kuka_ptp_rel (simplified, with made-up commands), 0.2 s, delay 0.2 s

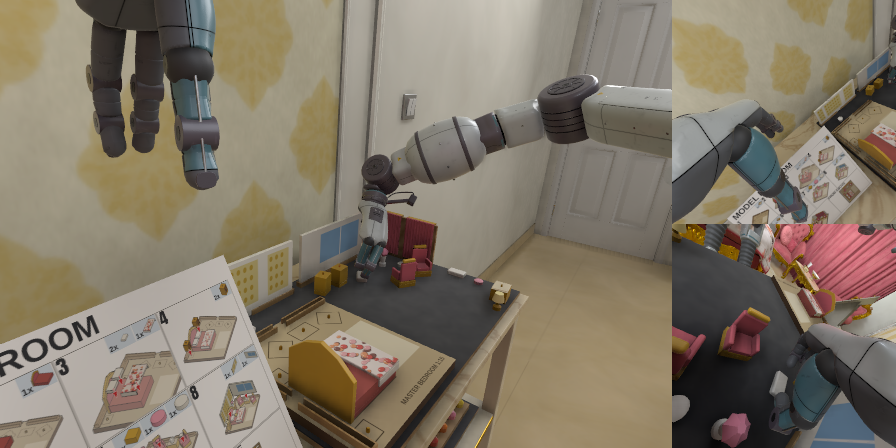R joints 123 30 -123 70 -29 66 54, 784 -113 833, 15 20 -97, -72 70 3, 30, tips 24 24 134, 24 93 137, 8 54 93. L joints 90 108 -32 132 98 -74 33, 463 452 1228, 0 0 -100, -100 0 0, 119, tips 22 14 152, 30 -130 154, 6 -130 154. Torso joints 424. Base. Camera 130 564 1287, 70 -63 -34, -65 -76 5

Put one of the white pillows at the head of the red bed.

R: PTP_REL {A1 -0.44, A2 -0.11, A3 0.04, A4 -0.22, A5 -0.10, A6 -0.20, A7 -0.21}
R: GRIP(29.9)
